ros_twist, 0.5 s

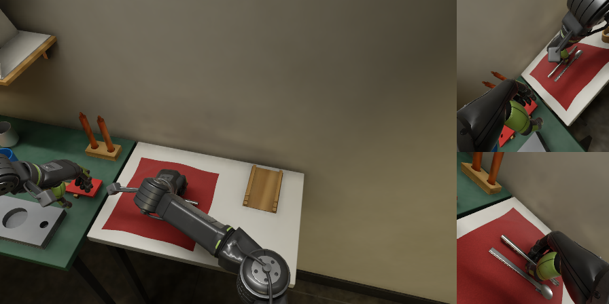R 581 155 869, 7 1 -100, 99 15 7, 8, tips 16 35 124, 21 58 125, 4 58 125, -12 55 122, -28 55 109. L 461 336 972, -1 0 -100, -97 24 1, 40, tips 15 -20 124, 21 -74 126, 4 -75 125, -12 -75 122, -28 -77 109. Base. Camera 127 -118 1666, 63 14 -76, 26 -97 3

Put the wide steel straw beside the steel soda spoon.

right_twist: {linear: {x: 0.001, y: -0.001, z: 0.001}, angular: {x: 0.00, y: 0.00, z: 0.00}}
right_gripper: {position: 0.016}
right_thumb: {thumb_x: 0.001, thumb_y: -0.022, thumb_z: 0.005}
right_index: {index_x: 0.001, index_y: 0.018, index_z: 0.004}
right_middle: {middle_x: 0.000, middle_y: 0.009, middle_z: 0.000}
right_ring: {ring_x: 0.001, ring_y: 0.011, ring_z: 0.001}
right_little: {little_x: 0.000, little_y: 0.010, little_z: 0.000}
left_twist: {linear: {x: 0.000, y: 0.000, z: 0.000}, angular: {x: 0.00, y: 0.00, z: 0.00}}
left_gripper: {position: 0.040}
left_thumb: {thumb_x: 0.000, thumb_y: 0.000, thumb_z: 0.000}
left_index: {index_x: 0.000, index_y: 0.000, index_z: 0.000}
left_middle: {middle_x: 0.000, middle_y: 0.000, middle_z: 0.000}
left_ring: {ring_x: 0.000, ring_y: 0.000, ring_z: 0.000}
left_little: {little_x: 0.000, little_y: 0.000, little_z: 0.000}
cmd_vel: {linear: {x: 0.000, y: 0.000}, angular: {z: 0.000}}
